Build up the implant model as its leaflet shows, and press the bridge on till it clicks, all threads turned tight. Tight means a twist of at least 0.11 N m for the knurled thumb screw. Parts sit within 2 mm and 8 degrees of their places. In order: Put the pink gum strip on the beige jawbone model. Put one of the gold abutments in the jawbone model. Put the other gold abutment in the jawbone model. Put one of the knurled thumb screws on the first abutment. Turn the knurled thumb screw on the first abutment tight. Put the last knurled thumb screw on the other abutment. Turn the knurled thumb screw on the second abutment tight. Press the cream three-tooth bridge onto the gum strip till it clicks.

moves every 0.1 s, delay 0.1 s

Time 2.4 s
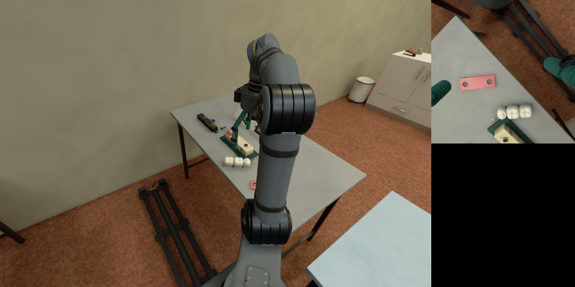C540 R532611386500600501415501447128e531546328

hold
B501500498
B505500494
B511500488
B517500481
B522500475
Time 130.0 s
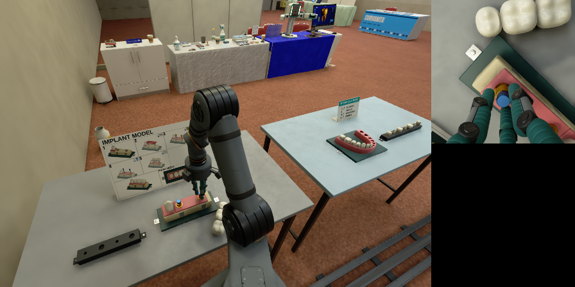C540 R484679381500600500541500409023e500557351

R500500500500448501500
R500500500500450500500
R500500500500460500500
R500500500499471500500
R500500500499485500500
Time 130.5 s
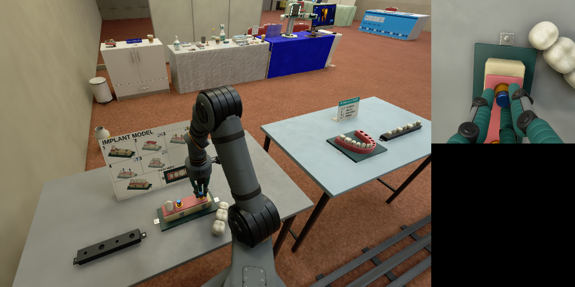C540 R484679381500600500596500473023e502558351

R500500500500495500500
hold
R500500500500501500485
hold
hold
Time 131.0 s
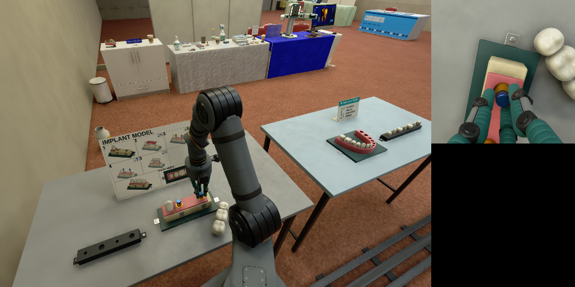C540 R484679381500600500598500481019e502558351

hold
hold
hold
R500500500500503500500
R500500500500520500500
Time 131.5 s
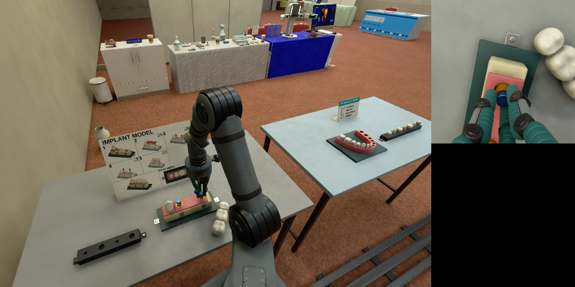C540 R484679381500600500598500480016e502558351

R500500500500539500500
R500500500501547500500
R500500500501548500500
R500500500500549500500
R500500500500549499500e500501501
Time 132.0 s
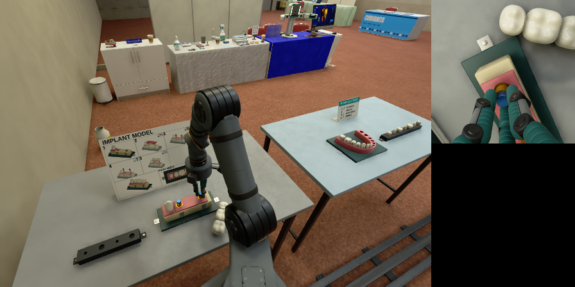C540 R484679381500600501557501418016e501557351

R500500500500549499500
R500500500500549500500
R500500500500548500500
R500500500500549500500
R500500500500549500500
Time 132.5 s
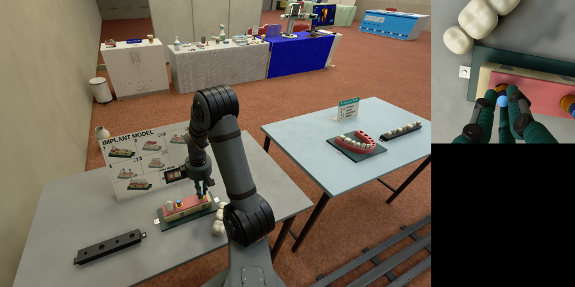C540 R484679381500600500467500406016e500557351

R500500500500549500500
R500500500500549500500
R500500500500548499500
R500500500500548499500
R500500500500549499500
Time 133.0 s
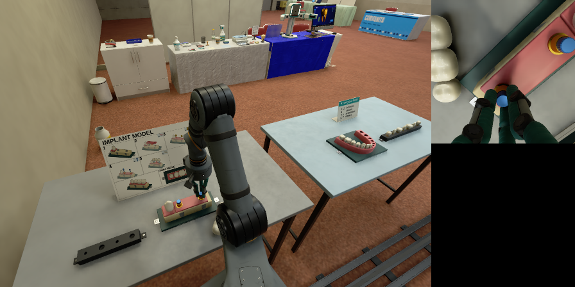C540 R484679381500600500404500471016e498557351

R500500500500549499500
R500500500501549499500
R500500500501548499500
R500500500500546499500
R500500500500539500500
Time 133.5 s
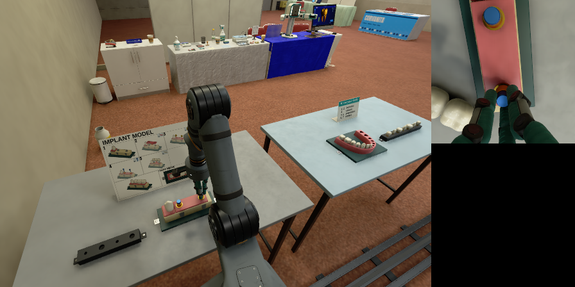C540 R484680381500600500420500560017e496556351

R500500500500530500500
R500500500500527500500
R500500500500526499500
R500500500500525499500
R500500500500526500500
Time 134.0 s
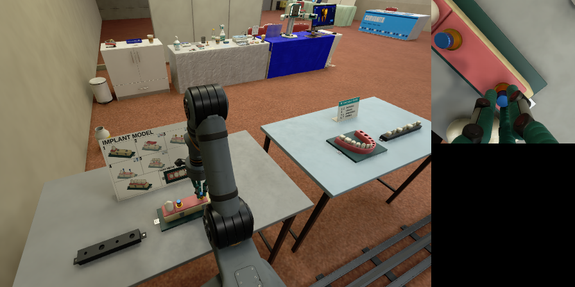C540 R484680381500600500465501594017e494556351

R500500500500526500500
R500500500500525500500
R500500500500519500500
R500500500500512500500
R500500500500496500500
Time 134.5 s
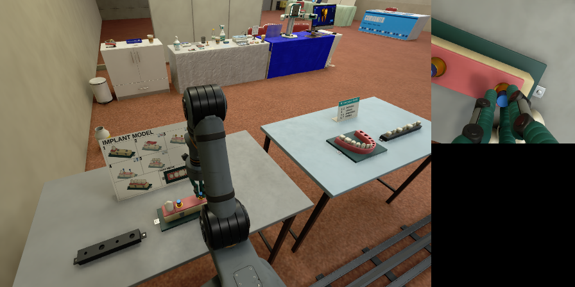C540 R484680381500600500506500600017e493556350

hold
hold
hold
hold
R500500500500507500500
R500500500500512500500
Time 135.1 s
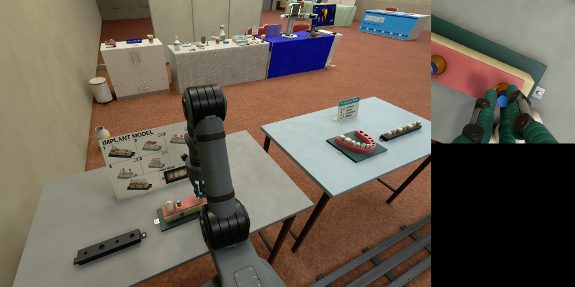C540 R484680381500600500503500600016e493556350

R500500500500510500500
hold
hold
R500500500500500500510
R500500500500500500507
